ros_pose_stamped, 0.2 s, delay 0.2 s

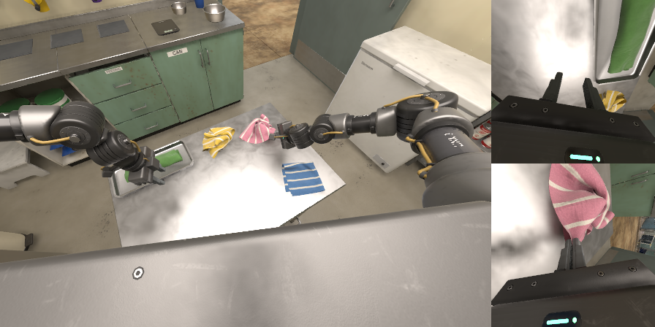R 626 -215 888, 66 19 -73, 70 20 69, 2. L 421 268 972, 9 -17 -98, 100 2 8, 40. Base. Head -7 60. Camera 116 3 1535, 49 -7 -87, -12 -99 1
right_pose: {position: {x: 0.6261, y: -0.2152, z: 0.8877}, orientation: {x: 0.561, y: 0.742, z: 0.295, w: 0.222}}
right_gripper: {position: 0.0019}
left_pose: {position: {x: 0.4211, y: 0.2682, z: 0.9718}, orientation: {x: 0.700, y: 0.708, z: -0.032, w: 0.092}}
left_gripper: {position: 0.0402}
base: {forward: 0.0000, left: 0.0000, turn_left: 0.000}
head: {pan: -0.122, tilt: 1.050}

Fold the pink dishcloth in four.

right_pose: {position: {x: 0.6086, y: -0.2118, z: 0.9367}, orientation: {x: 0.583, y: 0.740, z: 0.263, w: 0.206}}
right_gripper: {position: 0.0000}
left_pose: {position: {x: 0.4211, y: 0.2686, z: 0.9718}, orientation: {x: 0.700, y: 0.708, z: -0.032, w: 0.092}}
base: {forward: 0.0001, left: 0.0000, turn_left: 0.000}
